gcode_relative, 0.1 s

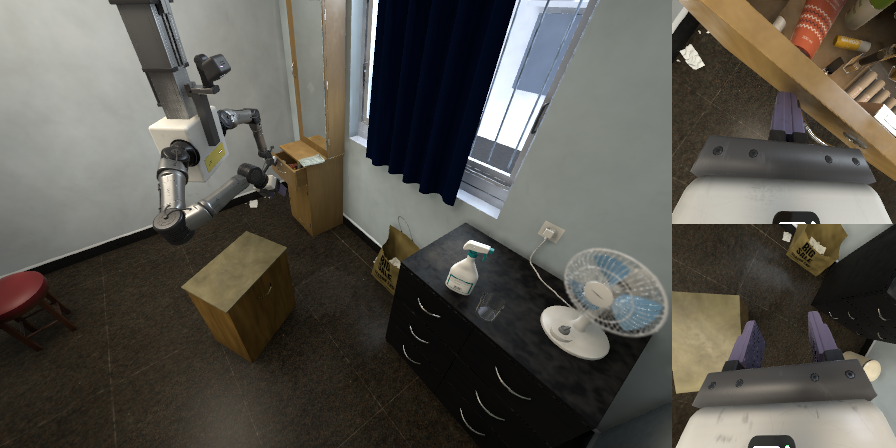R 464 -236 1109, 39 47 -79, 92 -21 33, 55. L 118 784 693, 21 57 -80, 94 -35 0, 0. Base. Camera 825 -1229 1790, -8 76 -65, 100 9 -1

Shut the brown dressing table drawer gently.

T2 G91 G1 X11.5 Y9.6 Z0.0 A0.0 B0.0 C0.0 S0.2
